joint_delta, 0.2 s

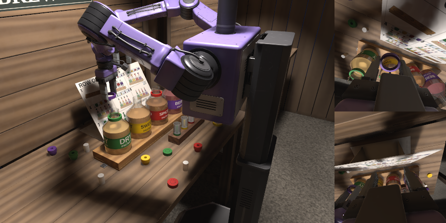R joints 119 23 52 70 -28 -94 69, 608 -177 300, 0 0 -100, -14 -99 0, 74. L joints 120 10 49 84 -32 -75 78, 532 44 226, 0 0 -100, 6 -100 0, 54. Torso joints 745. Base. Camera -164 832 671, 41 -79 -46, -89 -45 -1

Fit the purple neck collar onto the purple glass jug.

R502501500502500500501500 L502501500503499501501490 B503500429
